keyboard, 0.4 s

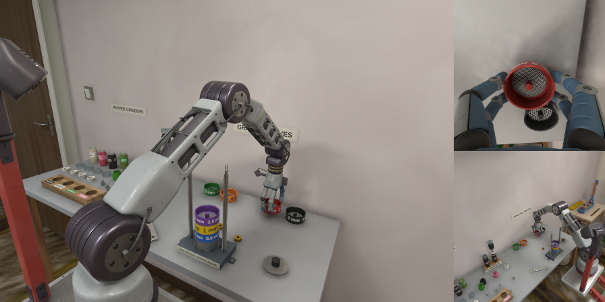R 204 551 948, 0 100 0, 56 0 83, 66, tips 19 -42 146, 18 41 146, -18 39 146, -18 -40 146. Base. Camera 599, 1 32 95, 100 -3 0

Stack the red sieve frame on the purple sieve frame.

> a36 r50 s22 e2 x15 thumb 0 -18 5 index 0 23 10 middle 0 24 10 ring 0 -23 10
